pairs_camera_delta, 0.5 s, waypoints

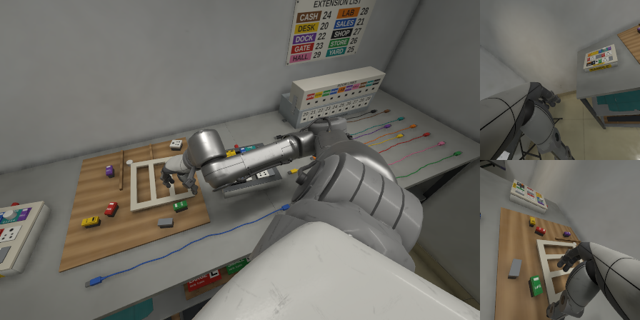R -188 88 661, -2 68 73, -91 -31 27, 74, tips 11 6 134, 26 96 135, 7 96 135, -11 44 71. L -623 454 22, 0 70 72, 79 44 -42, 104, tips 9 10 133, 25 -112 135, 6 -113 135, -11 -113 131. Base. Head -52 46. Camera 643, 0 -70 -72

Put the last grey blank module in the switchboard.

R: position x=-51 y=+77 z=-37 rotation rx=-0.4 ry=-18.9 rz=-21.3 grip=+1 thumb thumb_x=+0 thumb_y=+0 thumb_z=+0 index index_x=+0 index_y=+0 index_z=+0 middle middle_x=+0 middle_y=+0 middle_z=+0 ring ring_x=+0 ring_y=+0 ring_z=+0 | L: position x=+0 y=+0 z=+0 rotation rx=+0.0 ry=+0.1 rz=-0.1 | base forward=+0 left=+0 turn_left=+0.0 | head pan=+0.1 tilt=+0.0
